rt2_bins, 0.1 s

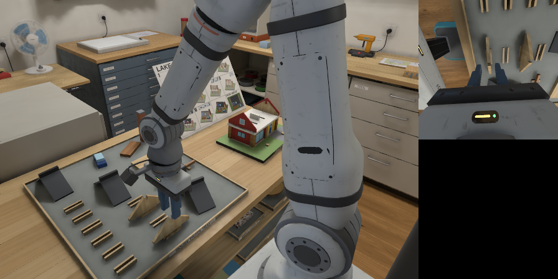R 372 82 89, -1 -1 -100, 100 8 -1, 30. Base. Camera -56 345 585, 63 -57 -52, -67 -74 1

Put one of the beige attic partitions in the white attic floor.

0 128 128 128 128 127 129 185 128 128 128
